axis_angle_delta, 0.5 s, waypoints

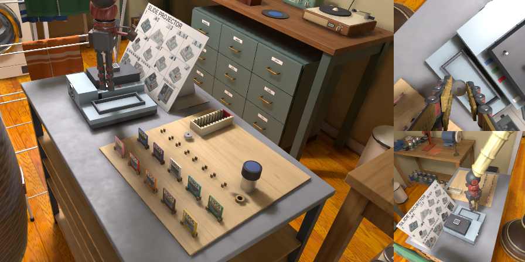R 494 380 139, 0 0 -100, 54 84 1, 25. Base. Camera 226 -590 671, 44 69 -58, 87 -48 10

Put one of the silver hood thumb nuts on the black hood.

position: -0.2 6.6 2.0; rotation: 0.01 0.00 1.00 39.3; gripper: 1.4
base: 0.0 0.0 0.0
